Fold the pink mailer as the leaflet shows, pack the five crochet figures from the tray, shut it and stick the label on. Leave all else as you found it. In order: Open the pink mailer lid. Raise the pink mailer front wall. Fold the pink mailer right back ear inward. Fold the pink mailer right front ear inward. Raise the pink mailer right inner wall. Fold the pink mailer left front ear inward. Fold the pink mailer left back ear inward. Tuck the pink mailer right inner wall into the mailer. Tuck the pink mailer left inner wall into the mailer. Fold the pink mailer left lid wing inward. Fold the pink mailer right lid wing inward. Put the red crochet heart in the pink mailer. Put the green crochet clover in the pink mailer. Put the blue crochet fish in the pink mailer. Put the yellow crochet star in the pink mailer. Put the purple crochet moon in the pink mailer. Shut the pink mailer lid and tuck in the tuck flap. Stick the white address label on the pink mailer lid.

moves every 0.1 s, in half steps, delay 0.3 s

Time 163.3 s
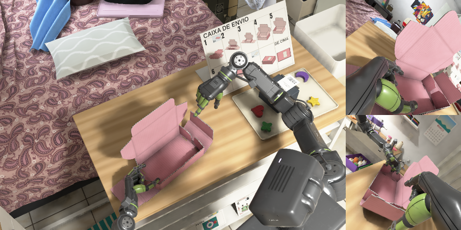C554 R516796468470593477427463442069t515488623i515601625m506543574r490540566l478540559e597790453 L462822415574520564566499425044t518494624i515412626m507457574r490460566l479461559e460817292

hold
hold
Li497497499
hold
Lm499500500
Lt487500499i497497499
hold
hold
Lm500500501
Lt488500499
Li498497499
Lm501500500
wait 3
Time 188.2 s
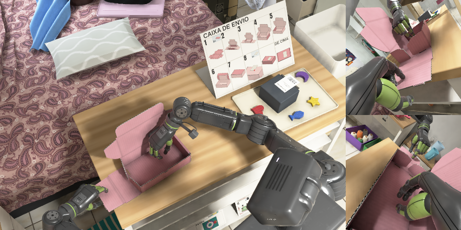C554 R473823438497600498416497446011t515534624i524559626m506561625r490540566l479539560e564793442 L416837398529588537447547429025t515481625i515425626m507457574r490460566l478461560e448799325

Rt501513495i499495498m500495497r500500497l501500497
Rt499495502i500503501m500502501r500500501l500500501
hold
Ri501504501l500500502
Rm500502501l500500501
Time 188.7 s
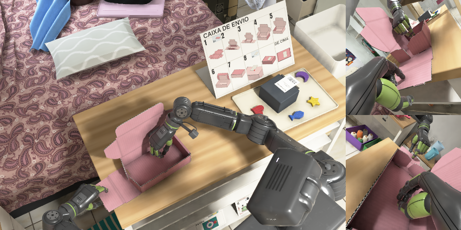C554 R474823438497600498416497446000t516544622i523554624m506554623r490540564l479539557e564793442 L416837398529588537447547429025t515481625i515425626m507457574r490460566l478461560e448799325

R506508499t500505500i500496500m500496500 L507496500
R506528499t500506500e506508499 L512496504e499500492
R504540501t500506500i500495500m500495500 L514496505
R504536501t500504500i500495500m500496500 L514496508
R503530500t501506498i500498499m500498499 L515496509
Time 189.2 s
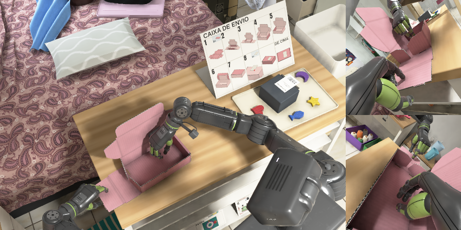C554 R474824438497600498416497446006t515536625i524557625m506557625r490540566l478539559e565793442 L416837398529588537447547429025t515481625i515425626m507457574r490460566l478461560e448800325

R503524500t501513495i499495497m500495497r500500497l501500498 L515498507
R503520500t502520492i498492497m499492496 L515498507
R503528500t502520492i498491497m499491496r500500497l501501497 L512498507
R501530498t502519492m499492496r500500497l501501497 L511498509
Rr500500497 L513500510
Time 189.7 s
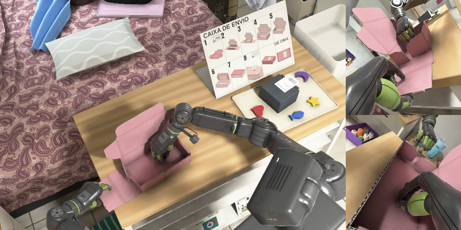C554 R474832438497600498416496446000t515543624i524552625m506552624r490540565l478539559e566796441 L420837400529588537447547429025t515481625i515425626m507457574r490460566l478461560e448801323

R500532497r500500497l500500498 L510500510
Rr500500497l500500498 L507500508
Rl500500498 Lt503493499
Rr500501497l500501498 Lt503492499
R501532496l500501498 Lt504491499
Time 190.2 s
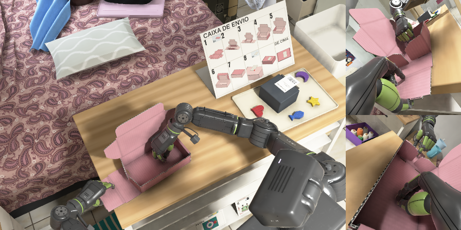C554 R474832439497600498416496446000t516544624i524550625m506550624r490540561l479540555e566796441 L422837402528588537447547429031t513486625i515425626m507457574r490460566l478461560e449802322

Lt504491500
Rr500501499l500501499 Lt504491500
L505488506t504491500
Rr499502499 L505468504500502500500t503493500
L503454502500504500500t501496500
